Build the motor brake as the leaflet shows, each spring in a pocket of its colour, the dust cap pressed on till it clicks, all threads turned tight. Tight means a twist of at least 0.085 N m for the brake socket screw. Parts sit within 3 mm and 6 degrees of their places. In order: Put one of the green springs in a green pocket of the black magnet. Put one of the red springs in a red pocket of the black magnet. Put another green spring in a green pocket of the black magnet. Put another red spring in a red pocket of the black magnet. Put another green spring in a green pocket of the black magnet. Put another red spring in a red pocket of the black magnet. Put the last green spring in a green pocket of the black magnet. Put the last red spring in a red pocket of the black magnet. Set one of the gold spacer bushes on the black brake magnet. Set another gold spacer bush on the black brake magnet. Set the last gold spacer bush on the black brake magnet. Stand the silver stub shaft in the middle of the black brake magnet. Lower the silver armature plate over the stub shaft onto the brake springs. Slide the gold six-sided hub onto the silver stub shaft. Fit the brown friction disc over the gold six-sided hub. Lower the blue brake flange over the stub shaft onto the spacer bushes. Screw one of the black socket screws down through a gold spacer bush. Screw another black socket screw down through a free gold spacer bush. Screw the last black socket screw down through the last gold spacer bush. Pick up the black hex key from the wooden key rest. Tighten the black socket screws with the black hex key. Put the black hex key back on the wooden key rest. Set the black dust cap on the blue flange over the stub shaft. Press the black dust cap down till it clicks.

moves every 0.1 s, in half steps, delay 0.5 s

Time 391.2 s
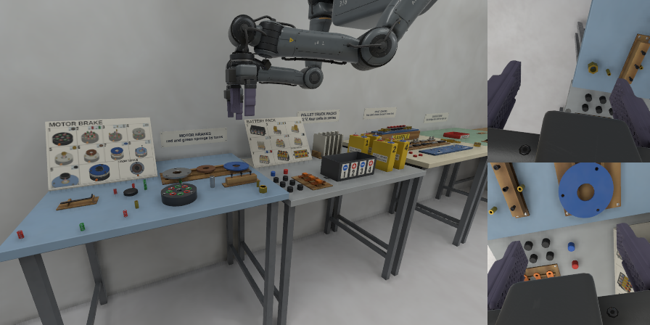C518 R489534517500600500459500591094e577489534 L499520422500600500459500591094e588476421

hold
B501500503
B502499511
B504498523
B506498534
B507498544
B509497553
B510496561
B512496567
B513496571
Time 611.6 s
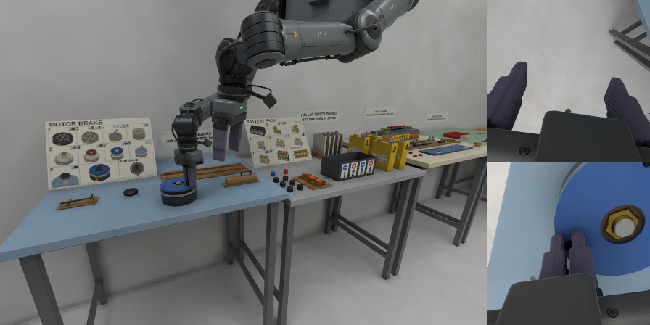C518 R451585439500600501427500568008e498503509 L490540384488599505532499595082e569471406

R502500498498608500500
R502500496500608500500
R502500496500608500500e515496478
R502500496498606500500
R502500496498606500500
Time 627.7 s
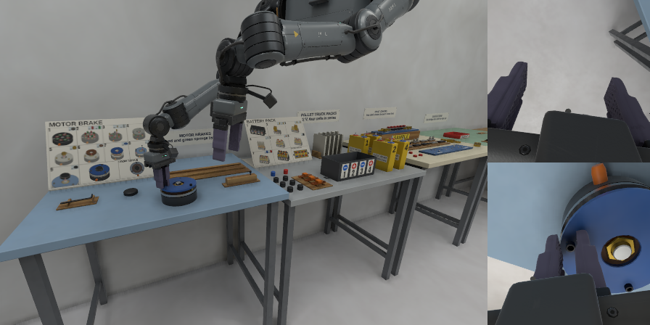C518 R427585436499600500530500596017e485490493 L490541384488599505532499595082e569471405

R498498500500390500500
R500498500500388500500
R500498500500388500500
R500498498500388500500e490478483
R500500500500392500500e497492494
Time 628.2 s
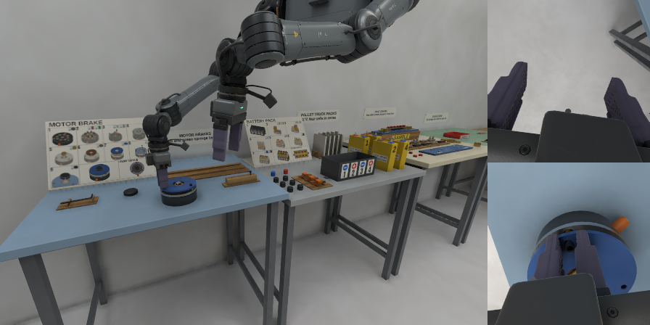C518 R427585436500600500430500571017e477484493 L490541384488599505532499595082e569471405

R502500500500428498500e502502500
R500500500500472500500
R500500500
hold
hold
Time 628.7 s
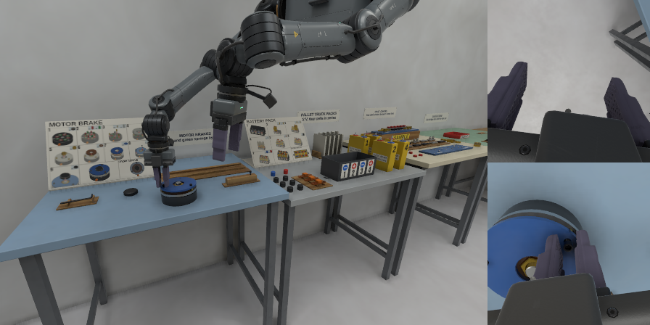C518 R427585436499600499404499472017e473478490 L490540384488599505532499595082e569471405

hold
R500498498500500500490
hold
hold
hold
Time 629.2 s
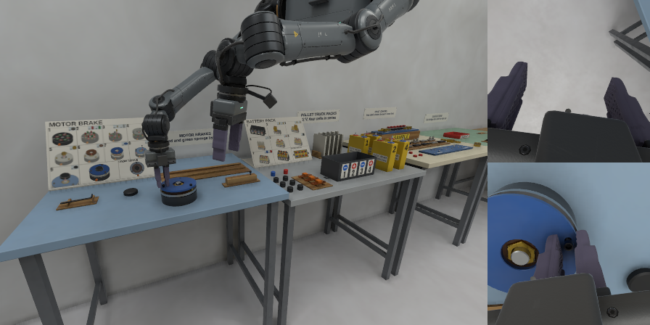C518 R427585436499600499413499451017e473480491 L490541384488599505532499595082e569471406

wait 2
R498500500500508500497
R498500500500548500500
R498500500500592500500
R498500498500610500500
R498500498500612500500
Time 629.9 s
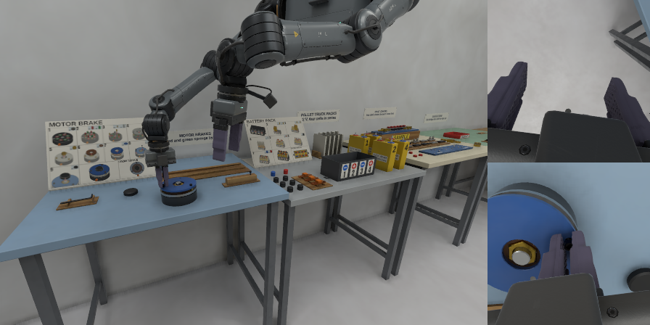C518 R427585436500600499413499451009e474480491 L490541384488599505532499595082e569471405

R498500498500612500500
R498500498498612500500
R498500498498612502500
R500500498500612502500
R500500498500612500500
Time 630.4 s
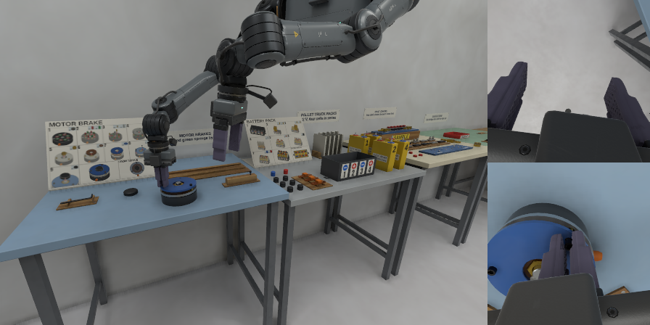C518 R427585436500600500404500528009e477485494 L490541384489599505532499595082e569471405

R500500498498612500500
R500500498498612500500
R500500498498612500500
R500500498500612500500
R500500498500612500500
